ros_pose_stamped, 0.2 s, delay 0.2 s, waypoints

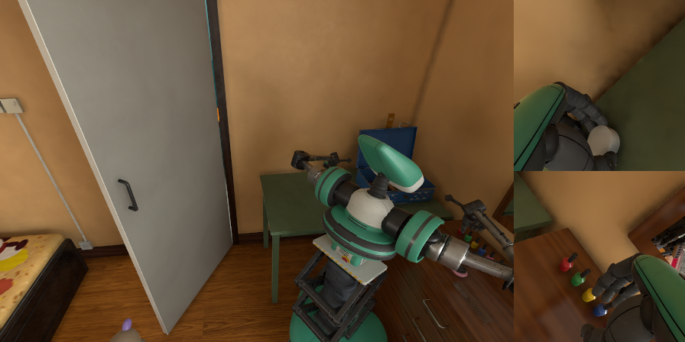R 489 -267 165, 6 -1 -100, 99 -13 6, 35, tips 15 21 124, 21 71 125, 4 72 125, -13 72 121, -28 74 110. L 550 571 20, 2 3 -100, -65 -76 -4, 31, tips 15 -23 124, 21 -68 125, 4 -69 125, -12 -64 122, -27 -66 109. Base. Camera -808 -403 1080, 49 68 -54, 80 -60 -3
right_pose: {position: {x: 0.4890, y: -0.2671, z: 0.1650}, orientation: {x: 0.751, y: 0.660, z: 0.021, w: 0.025}}
right_gripper: {position: 0.0353}
right_thumb: {thumb_x: 0.0151, thumb_y: 0.0214, thumb_z: 0.1241}
right_index: {index_x: 0.0212, index_y: 0.0714, index_z: 0.1252}
right_middle: {middle_x: 0.0040, middle_y: 0.0720, middle_z: 0.1251}
right_ring: {ring_x: -0.0127, ring_y: 0.0721, ring_z: 0.1213}
right_little: {little_x: -0.0277, little_y: 0.0741, little_z: 0.1095}
left_pose: {position: {x: 0.5496, y: 0.5708, z: 0.0200}, orientation: {x: -0.937, y: 0.348, z: -0.001, w: 0.019}}
left_gripper: {position: 0.0307}
left_thumb: {thumb_x: 0.0150, thumb_y: -0.0232, thumb_z: 0.1242}
left_index: {index_x: 0.0207, index_y: -0.0683, index_z: 0.1254}
left_middle: {middle_x: 0.0035, middle_y: -0.0694, middle_z: 0.1253}
left_ring: {ring_x: -0.0125, ring_y: -0.0639, ring_z: 0.1217}
left_little: {little_x: -0.0273, little_y: -0.0660, little_z: 0.1094}
base: {forward: 0.0000, left: 0.0000, turn_left: 0.000}

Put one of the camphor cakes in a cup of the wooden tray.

right_pose: {position: {x: 0.4894, y: -0.2674, z: 0.1651}, orientation: {x: 0.747, y: 0.664, z: 0.021, w: 0.025}}
right_gripper: {position: 0.0363}
right_thumb: {thumb_x: 0.0151, thumb_y: 0.0210, thumb_z: 0.1245}
right_index: {index_x: 0.0211, index_y: 0.0722, index_z: 0.1258}
right_middle: {middle_x: 0.0041, middle_y: 0.0713, middle_z: 0.1250}
right_ring: {ring_x: -0.0130, ring_y: 0.0722, ring_z: 0.1213}
left_pose: {position: {x: 0.5435, y: 0.5565, z: 0.0675}, orientation: {x: -0.939, y: 0.343, z: -0.002, w: 0.015}}
left_gripper: {position: 0.0159}
left_thumb: {thumb_x: 0.0150, thumb_y: -0.0330, thumb_z: 0.1223}
left_index: {index_x: 0.0207, index_y: -0.0632, index_z: 0.1245}
left_middle: {middle_x: 0.0037, middle_y: -0.0656, middle_z: 0.1244}
left_ring: {ring_x: -0.0125, ring_y: -0.0638, ring_z: 0.1217}
left_little: {little_x: -0.0273, little_y: -0.0659, little_z: 0.1094}
